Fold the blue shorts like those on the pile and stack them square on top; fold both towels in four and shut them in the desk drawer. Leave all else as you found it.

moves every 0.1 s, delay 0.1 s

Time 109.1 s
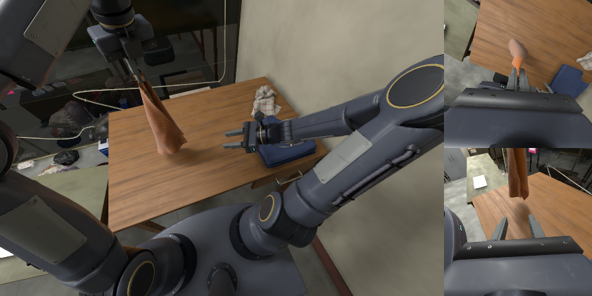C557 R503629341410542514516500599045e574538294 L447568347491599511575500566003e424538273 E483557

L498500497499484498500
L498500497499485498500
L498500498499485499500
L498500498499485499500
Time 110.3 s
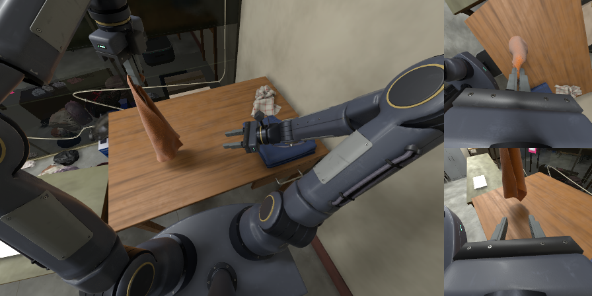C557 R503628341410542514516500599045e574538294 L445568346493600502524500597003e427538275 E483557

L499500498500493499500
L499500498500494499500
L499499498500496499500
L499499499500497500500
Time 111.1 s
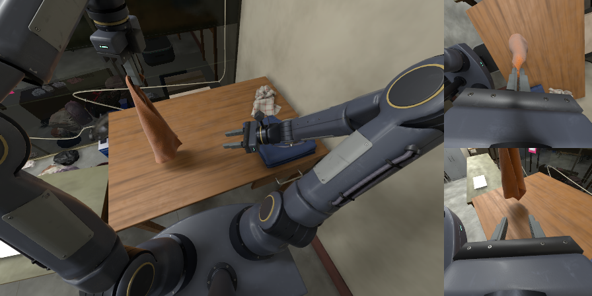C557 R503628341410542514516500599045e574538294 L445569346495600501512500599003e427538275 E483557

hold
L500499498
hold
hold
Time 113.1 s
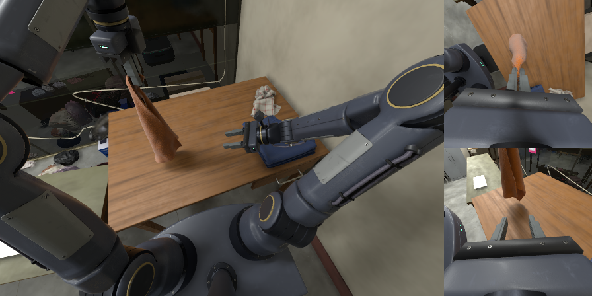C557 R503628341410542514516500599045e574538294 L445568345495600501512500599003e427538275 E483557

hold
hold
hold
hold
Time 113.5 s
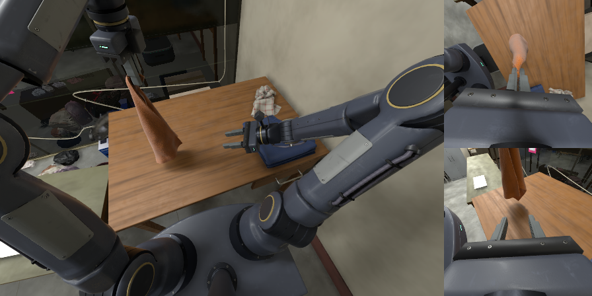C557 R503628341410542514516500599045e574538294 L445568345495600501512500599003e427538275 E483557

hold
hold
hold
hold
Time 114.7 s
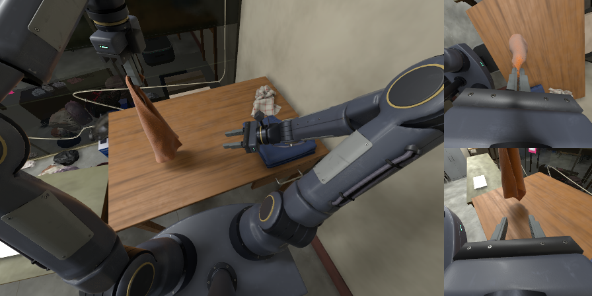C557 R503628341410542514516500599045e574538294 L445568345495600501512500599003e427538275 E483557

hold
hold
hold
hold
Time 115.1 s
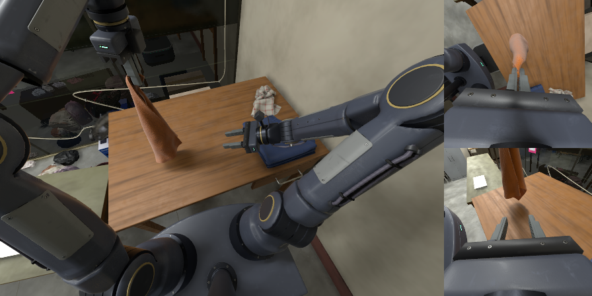C557 R503628341410542514516500599045e574538294 L445568345495600501512500599003e427538275 E483557

hold
hold
hold
hold
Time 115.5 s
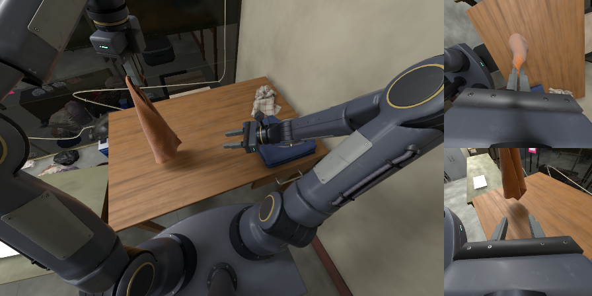C557 R503628341410542514516500599045e574538294 L445568345495600501512500599003e427538275 E483557

hold
hold
hold
hold
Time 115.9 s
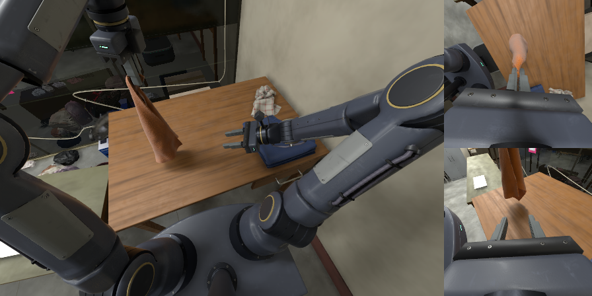C557 R503628341410542514516500599045e574538294 L445568345495600501512500599003e427538275 E483557

hold
hold
R497501499500499501500
R493503500500498501500
R489505502501497502500
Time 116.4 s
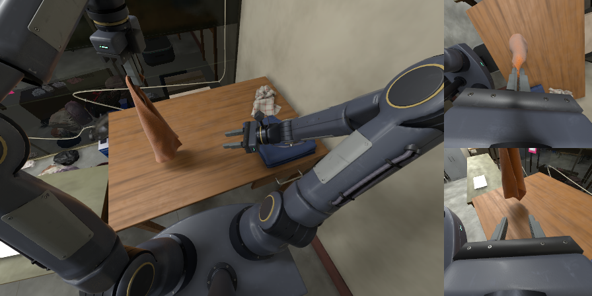C557 R502629341410542514515500599045e574539295 L445568345495600501512500599003e427538275 E483557

R485507503501496503503e500511525
R481509504500495505500e499515532
R477511505501495505504
R474512505501494506500
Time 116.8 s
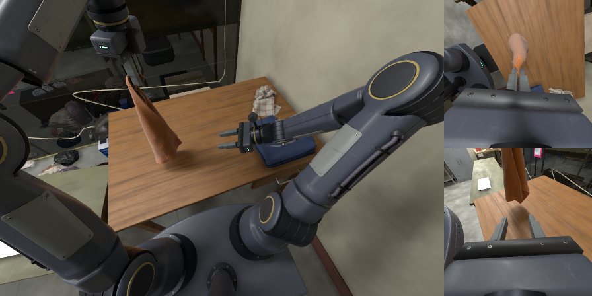C557 R496632343408537508509500600046e575543305 L445568345495600501512500599003e427538275 E483557

R472512505500494506500
R472512506500494506500
R471512505501494505503
R472511504500495505500
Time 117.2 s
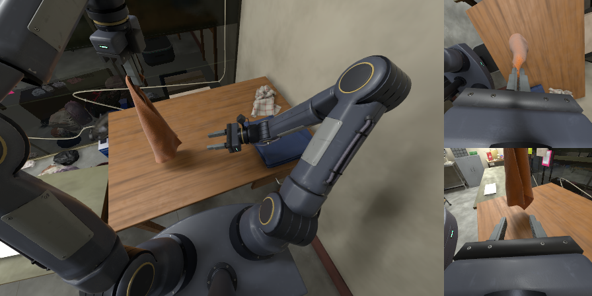C557 R484637346404529500500500600049e573554321 L445568345495600501512500599003e427538275 E483557

R473510503500495505500
R476508502500496504500
R477506501500497503500
R478504499
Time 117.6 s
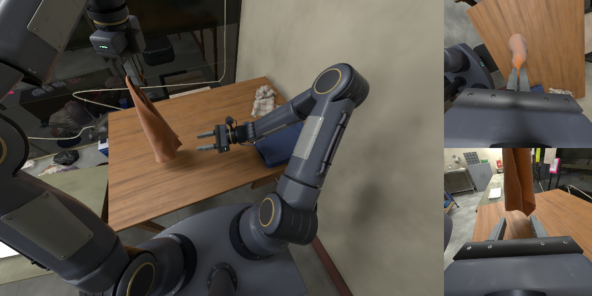C557 R473642347403522492492500600052e569564333 L445568345495600501512500599003e427538275 E483557

R478502498500499501500
R478501498
R478502498500500501500
R479502497500500502500
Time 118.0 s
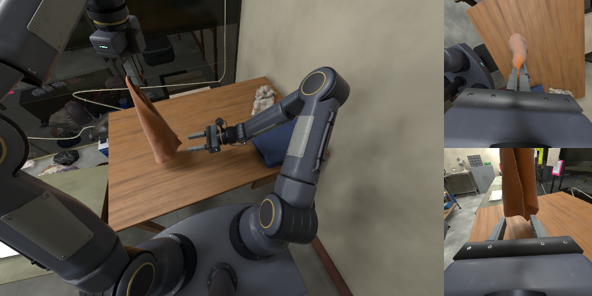C557 R463644347402520490490500600052e564569338 L445568345495600501512500599003e427538275 E483557

R479502496
R481501496
R484500497500500500500
R489500498
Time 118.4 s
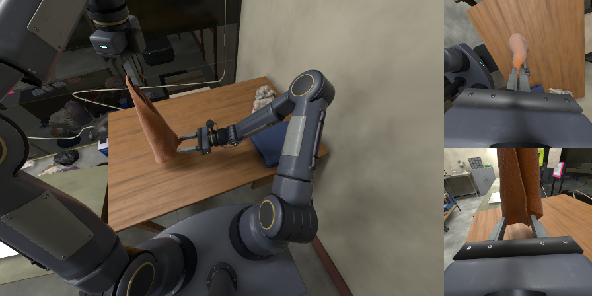C557 R454645346402518490490500599052e560573342 L445568345495600501512500599003e427538275 E483557

R493500498500500501500
R497500499
R499499499
hold
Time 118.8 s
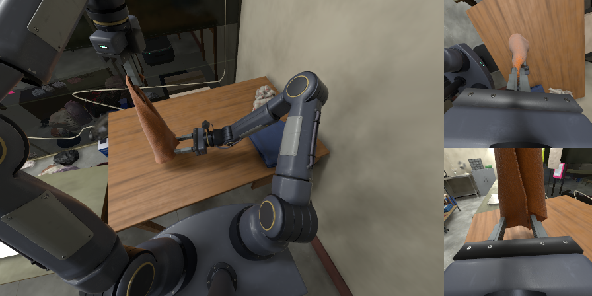C557 R451645346402517490490500599052e558575343 L445568345495600501512500599003e427538275 E483557

hold
hold
hold
hold
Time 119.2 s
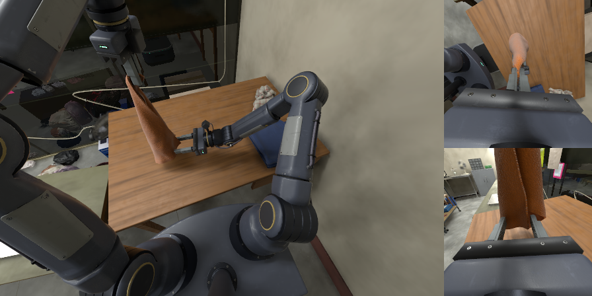C557 R451645346402517490490500599052e558575343 L445568345495600501512500599003e427538275 E483557

hold
hold
hold
hold
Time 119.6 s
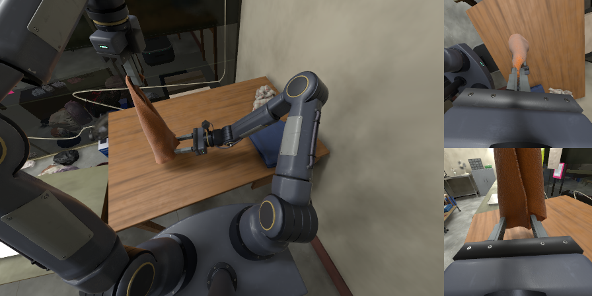C557 R451645346402517490490500599052e558575343 L445568345495600501512500599003e427538275 E483557

hold
hold
hold
hold
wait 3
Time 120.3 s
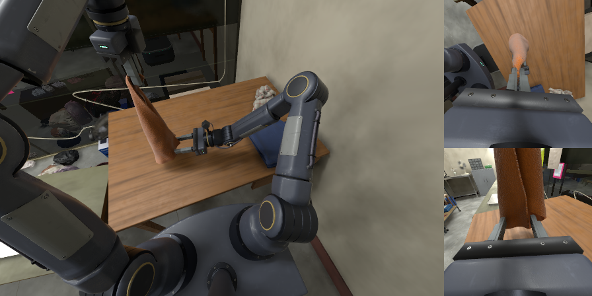C557 R451645346402517490490500599052e558575343 L445568345495600501512500599003e427538275 E483557

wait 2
R500499499500500500497
hold
R500500499500500500490
hold
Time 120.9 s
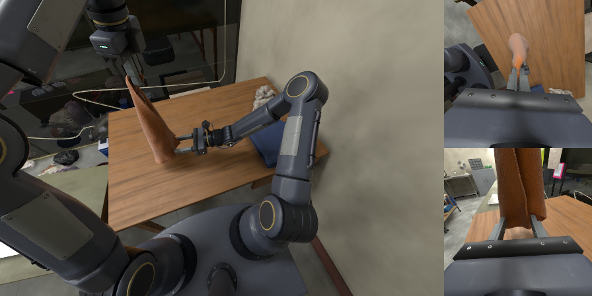C557 R451645346402517490490500599052e558575343 L445568345495600501512500599003e427538275 E483557

R499500498500500500480
hold
R498499498501500500489
R498500498
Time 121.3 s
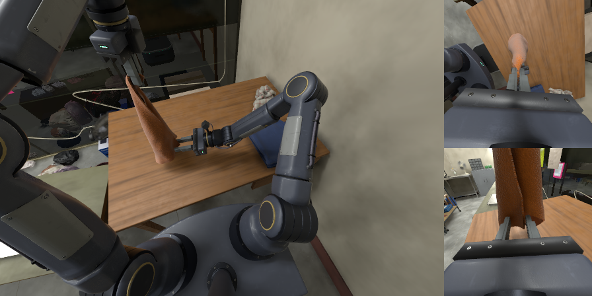C557 R450645345402517490490500599025e558575343 L445568345495600501512500599003e427538275 E483557

R498500497500500500489
hold
R498500498500499500495
R498500498500499500495
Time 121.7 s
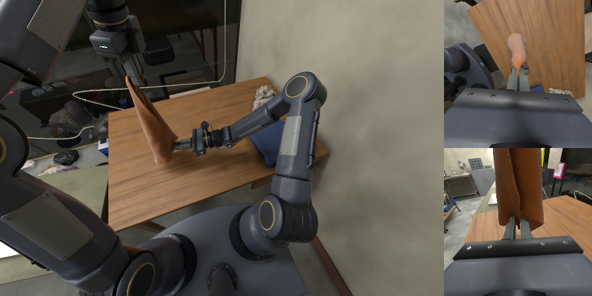C557 R450645345402517490490500599004e558576343 L445568345495600501512500599003e427538275 E483557

R499500498500500500500
hold
hold
R499499499
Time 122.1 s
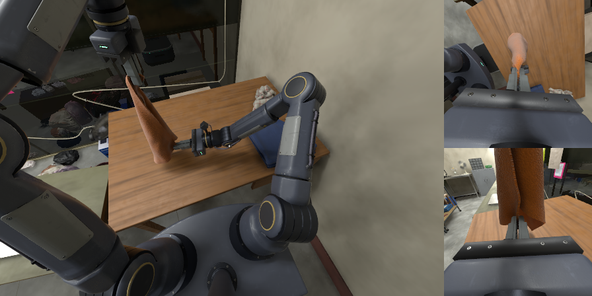C557 R449645345402517490489500599003e557576343 L445568345495600501512500599003e427538275 E483557

hold
hold
hold
hold
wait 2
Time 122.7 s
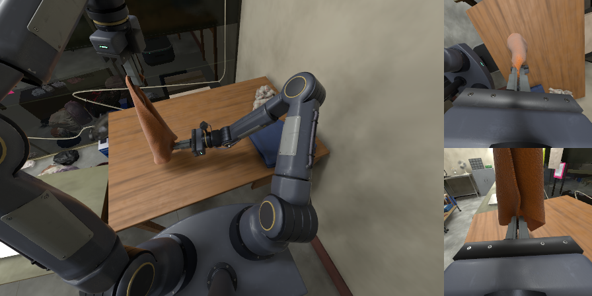C557 R449645345402517490489500599003e557576344 L445568345495600501512500599003e427538275 E483557

hold
hold
hold
hold
hold
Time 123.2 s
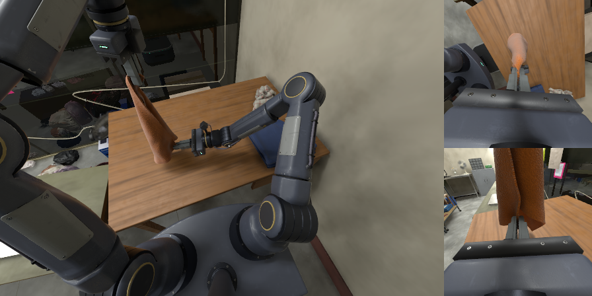C557 R449645345402517490489500599003e557576343 L445568345495600501512500599003e427538275 E483557

hold
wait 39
R501498499500500499500 L499499498500498500500
R502497499500500498500 L497500497500497499500
R504496499501500497500 L494500496500495499500
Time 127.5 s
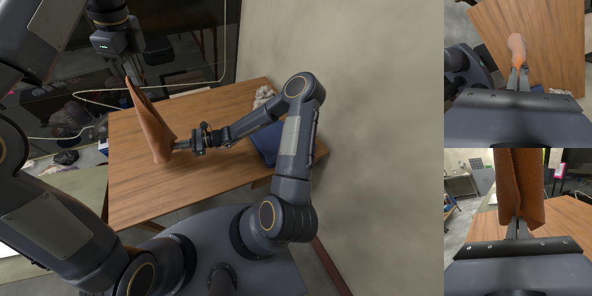C557 R449645345402518490490500599003e557575343 L445568345495600501511500599003e427538275 E483557

R505494499501499496500 L492500494500492499500
R506492499500499495500 L490501493500490498500
R507491500501499494500 L488501492500488498500
R508489500501499493500 L486501491500486498500
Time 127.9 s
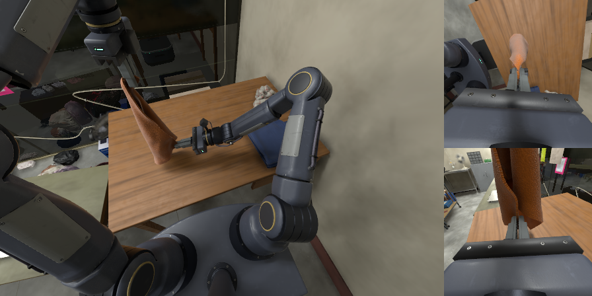C557 R451643345403523489489500599003e557570340 L442569343497600500501500600003e425538272 E483557

R509488499501498493500 L485502490500485498500
R510487499501498492500 L484502490501484497500
R509486499501498491500 L483502490501483497500e489499486
R509485499501499491500 L482502489501483498500
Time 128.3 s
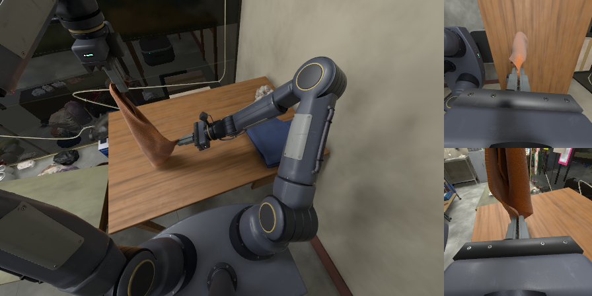C557 R455638345407534487486500599003e557559332 L435570340501600500479500598003e422536266 E483557

R510485499502499491500 L482502488501482498500
R510485499502498491500 L483502488501482497500
R509484499501498490500 L483503489501482498500
R507484499501498490500 L483503489501483498500
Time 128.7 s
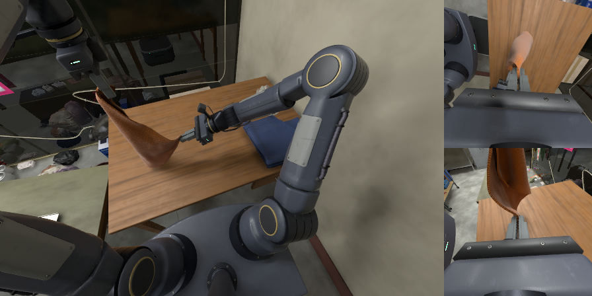C557 R459632345413547486484500599003e556548322 L428571335504600502454500589003e418535259 E483557

R507485498502498491500 L484503489501483498500
R506486497502498492500 L486503490501484499500
R504485497501499493500 L488503490501486499500
R503485496501498493500 L488503490501486499500
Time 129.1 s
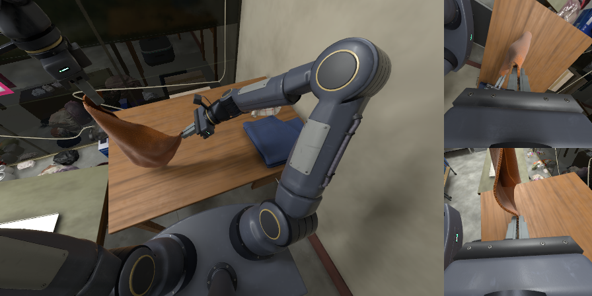C557 R462625345420559485482500598003e554541313 L421573331506600505433500574003e417534252 E483557

R503484495502498492500 L488504489501486500500
R503483495502498492500 L489505489501486500500
R503482495502498492500 L489505488501486500500
R503480495502499491500 L489506488501485499500
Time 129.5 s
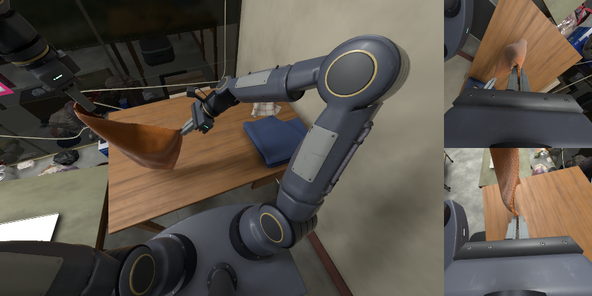C557 R464619343428568485479500598003e553537306 L415575327506600508419500559003e417533246 E483557

R503479494502499491500 L489507487501485499500
R503479494502498491500 L489508487501485500500
R503479494502498491500 L489509487501485500500
R504478494502498491500 L489509487501484500500
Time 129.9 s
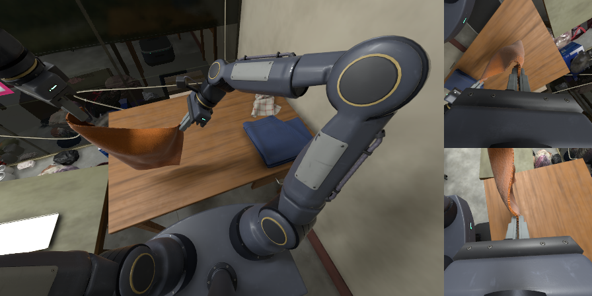C557 R465610341438577486477500597003e553534299 L410578322505599510408500540003e417533239 E483557

R503478493502498492500 L490508486501485500500
R503479493502498492500 L491508486500486500500
R503479494502498492500 L490508487500486500500
R503480494502498493500 L491508488501487500500
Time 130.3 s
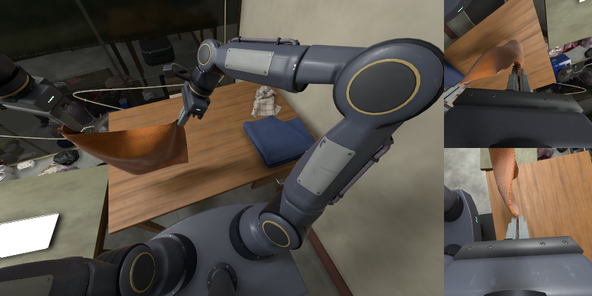C557 R466601339449585487474500597003e552532295 L406583317502599512402500518003e418533233 E483557

R503482494502498493500 L492507489501488500500
R502484495501499494500 L494506490501490500500
R502485495501499495500 L494506491500490500500
R502488495501499495500 L496505492500492500500
